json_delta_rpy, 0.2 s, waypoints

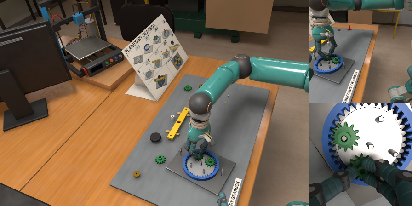R 525 -116 786, 3 3 -100, 75 67 4, 4, tips 0 -12 145, 12 9 147, -12 10 146. L 374 170 958, -4 -96 -26, -100 5 -5, 126, tips 0 75 145, 12 -74 147, -12 -74 147. Base. Camera 474 504 1575, 22 -73 -65, -97 -20 -12

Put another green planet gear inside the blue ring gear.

{"right": {"position": {"x": 0.0, "y": -0.1, "z": -1.9}, "grip": 0.00, "thumb": {"thumb_x": 0.0, "thumb_y": 6.4, "thumb_z": -2.5}, "index": {"index_x": 0.0, "index_y": -5.4, "index_z": -2.4}, "middle": {"middle_x": 0.0, "middle_y": -4.9, "middle_z": -2.0}}, "base": {"forward": -0.2, "left": -0.2, "turn_left": 0.0}}
